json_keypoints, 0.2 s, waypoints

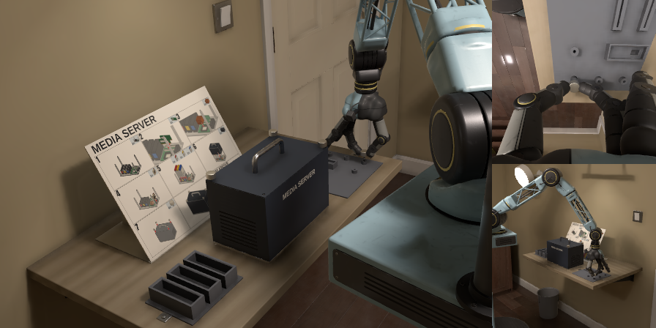R 598 -457 50, 0 1 -100, 99 14 0, 14, tips 0 -19 174, 30 109 170, 0 18 177, -30 109 170. Base. Camera -271 776 796, 66 -59 -46, -70 -71 -8
{"arm": {"points": [598.1, -458.1, 169.5, 581.5, -459.8, 49.5, 614.9, -455.1, 49.6], "thumb": [0.0, -19.2, 174.2], "index": [30.3, 108.9, 169.7], "middle": [0.0, 17.9, 177.5], "ring": [-30.3, 109.1, 169.6]}, "base": [0.0, 0.0, 0.000]}

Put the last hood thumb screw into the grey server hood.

{"arm": {"points": [597.1, -455.1, 209.9, 587.2, -456.0, 89.9, 607.0, -452.8, 89.9], "thumb": [0.0, 17.0, 153.1], "index": [30.3, 108.8, 170.0], "middle": [0.0, -37.6, 137.3], "ring": [-30.3, 109.4, 169.5]}}
